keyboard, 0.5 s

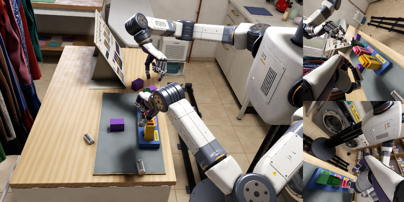R 63 581 883, -9 91 -41, 98 0 -22, 18, tips 15 24 124, 15 70 125, 7 43 74, -10 41 66, -22 39 60. L 21 618 671, -41 91 1, 0 1 -100, 26, tips 15 -18 124, 14 -74 125, 6 -45 63, -10 -42 56, -22 -42 51. Base. Camera 796, 5 62 78, 100 -9 0

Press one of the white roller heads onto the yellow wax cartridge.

R> x1 L> d26 f3 w33 q4 x15
